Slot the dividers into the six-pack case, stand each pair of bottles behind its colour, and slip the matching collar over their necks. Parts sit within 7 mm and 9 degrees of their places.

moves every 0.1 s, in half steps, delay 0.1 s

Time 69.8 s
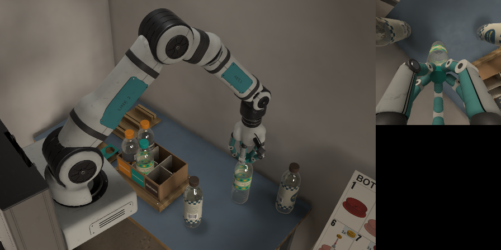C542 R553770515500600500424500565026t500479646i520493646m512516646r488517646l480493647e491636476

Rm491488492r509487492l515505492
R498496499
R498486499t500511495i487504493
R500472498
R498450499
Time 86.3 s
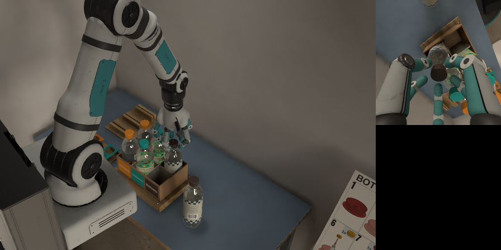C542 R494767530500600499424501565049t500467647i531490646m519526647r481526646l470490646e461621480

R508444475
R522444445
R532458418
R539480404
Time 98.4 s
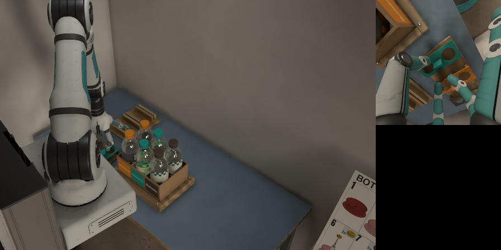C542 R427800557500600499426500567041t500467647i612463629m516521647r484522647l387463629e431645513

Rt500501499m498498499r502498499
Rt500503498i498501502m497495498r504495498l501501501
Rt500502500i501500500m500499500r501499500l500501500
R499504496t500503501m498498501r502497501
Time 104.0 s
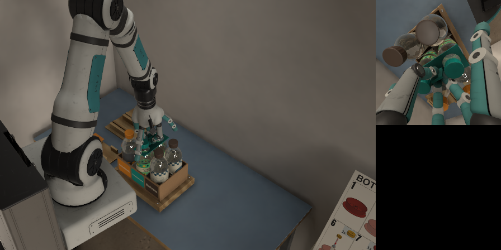C542 R475772535505600498424505564003t500489645i595469643m506507647r494506648l410471645e453622486

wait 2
Rt500503499i502499499m496496497r503495497
R500496498t500499500i501500500m500499500r500499500
Rm500501500r500501500
Rm500501500r500501500
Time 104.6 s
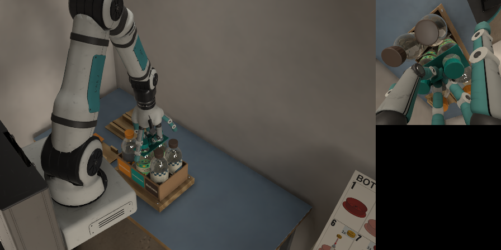C542 R475772535505600498424505564005t500487646i596469643m507507648r493507648l410471645e453622485

Rt500500499m500501499r500501499
Rt500499499i502499499m501501499r499501499l499500499
Rt500494500i505498497m503504499r497504499l495498497
Rt500489501i510497493m505508499r495509499l487496492
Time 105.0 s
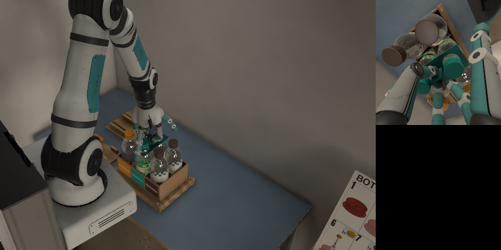C542 R475772535505600498424505564008t500487645i595469643m508509647r493508648l410471645e453622485

Rt500488501i513496490m506510499r493511499l484495490
Rm505509500l485495490
R501494498t500497500i507498495l489496492
R501486498l493498494
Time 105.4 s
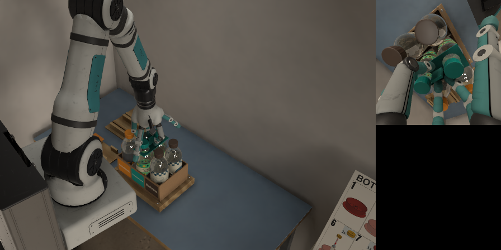C542 R475772535505600498424505564031t500474646i605466636m513518646r487518646l393465634e453622485

R500470498t500502500i504499497m500501500r500501500
R497452497i505498495l497499497
R481440507i505498495
R454442521500500502500
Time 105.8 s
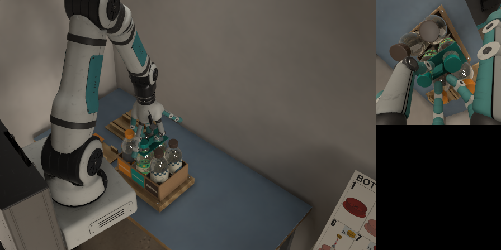C542 R474764535505600499424505564032t500476646i609465633m514520647r486520646l389464631e450618479

R429462538i503499498
R413490548
R407512549499502502500i504499496
R409524549501502504500i503499497
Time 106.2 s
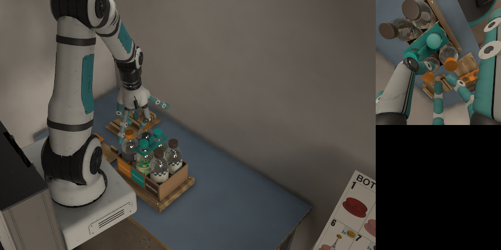C542 R458758544505600498424505565032t500476646i610464631m514520647r486520646l389464631e443619481

R411530548
R410532546
R410534546503502503500
R411534548
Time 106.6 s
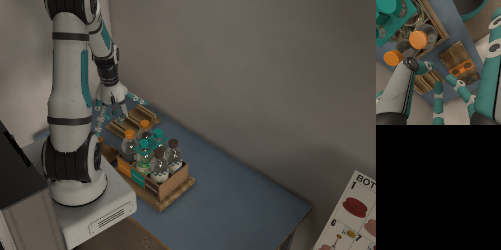C542 R439765555504600498424504565032t500476646i613463629m514520647r486520646l389464631e436625492

R415540547501500504500
R418550543501500504500
R427564538
R436576534503502503500
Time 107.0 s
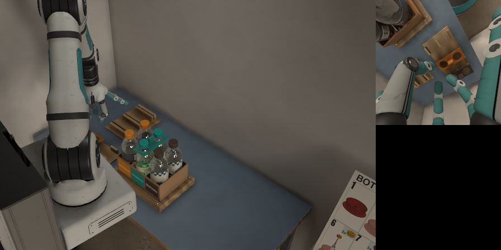C542 R421775565502600499425502566032t500476646i613463629m514520647r486520646l389464631e428635504

R452584524
R467590516
R481580509
R493562504
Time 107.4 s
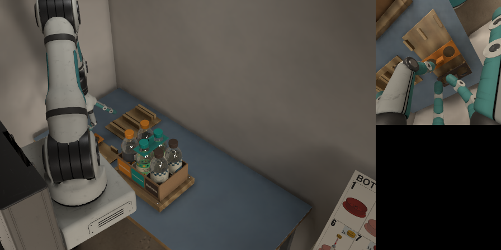C542 R411794571501600499425501566032t500476646i613463629m514520647r486520646l389464631e422649515

R500536500503500503500
R501514496
hold
R500498498
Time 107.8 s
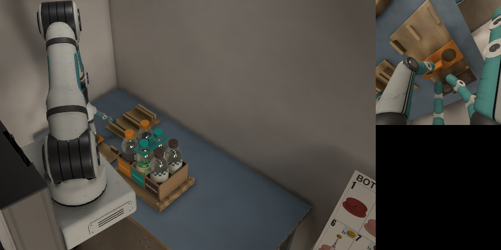C542 R411801571500600500425500567032t500476646i613463629m514520647r486520646l389464631e422652517

hold
R501504498t500502500m498497500r502497500
R501516498t500504500m497496500r503496500
R501526498
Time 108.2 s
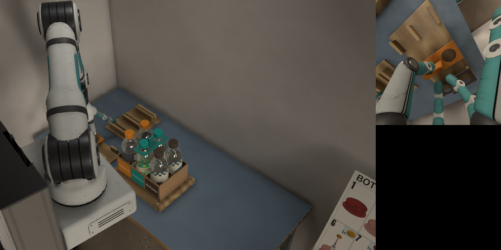C542 R411802571500600500425500567028t500478646i613463629m513518647r487518647l389464631e422653517

R501530498t500504501m497496500r503496500
R501526498t500504501m497496500r503496500
R501522496t500504500m497496500r503496500
R500512498t500506500m497495500r503496500
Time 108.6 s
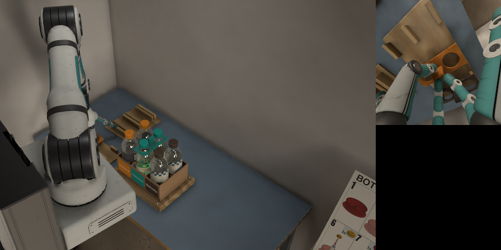C542 R411809571500600500425500567017t500483647i613463629m510513647r490513647l389464631e422658520

R500504498t500506500m497495500r503496500
Rt500505500m497495500r503496500
Rt500506500m496495500r503495500
Rt500506500m496495500r503495500
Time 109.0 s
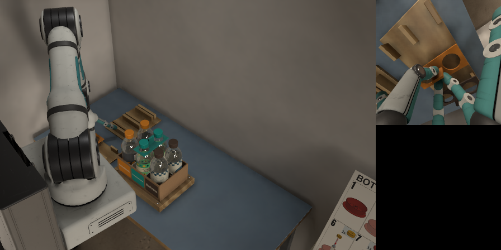C542 R411809571500600500425500567007t500489647i613463629m507509648r493509647l389464631e422658520

Rt500501500m496496501r504494501
Rt500504497i499500501m497496497r503497497l499500499
R501494498t500507495i495502504m495494494r505495495l501500501
R501482498t500511493i494502505m494492492r506493492l505502504
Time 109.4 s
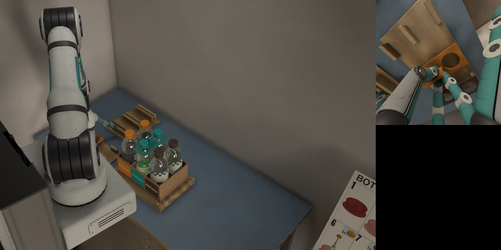C542 R411809571500600500425500566004t500489647i612463630m506507648r493508648l389464631e422658520

R501460498i494502505m494493494l507502506
R505438495t500509495i494502505l507502505
R518420489i494502505l506502505
R533408482i494502504l506502504
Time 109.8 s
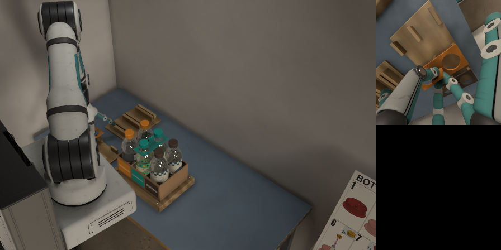C542 R413797570499600500425499566004t500490647i604466636m506508647r494508647l397466637e423649515

R549406474500502498500i494502504l506502504
R560410469i494502504l504501502
R570418465498502500500t500509495i493502504r505493495l504501502
R577426461i493502504l504502502
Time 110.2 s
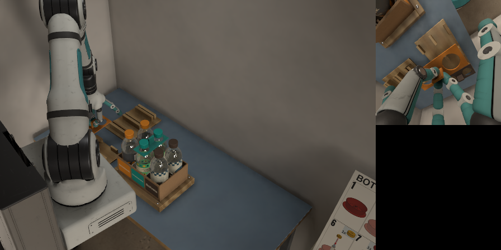C542 R425778564500600501426499567004t500490647i597468641m506508647r494508647l403468641e431633503

R580432458498502500500i493502504l505502503
R582436457500502498500i494502503l505502503
R584436457500502498500
R584438457500502498500
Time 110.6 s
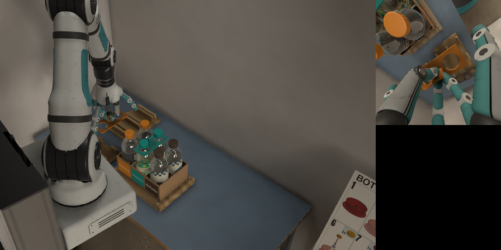C542 R442764555499600501427499568004t500490647i590470645m506508647r493508647l408470644e440623489

R586446457
R586458457498502499500
R572480464
R546510477500502500500
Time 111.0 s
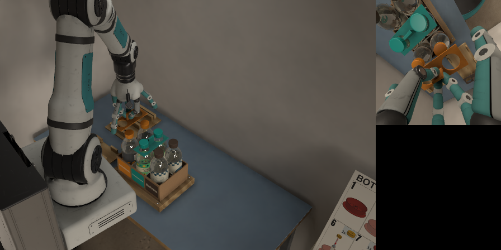C542 R460755547500600500428500569004t500490647i589471645m506508647r493508647l409470645e445618479

R522522489
R507514494t500510494m495494495r506494495l501500500
R501502498500500498500
hold
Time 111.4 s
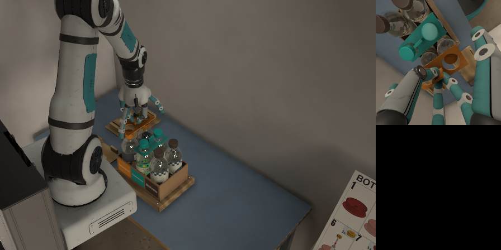C542 R463759546500600500428500570004t500491646i589471645m506508647r494509647l410471645e447619481

Rl501500500
R499504496
R499514496496504499500
R500520498
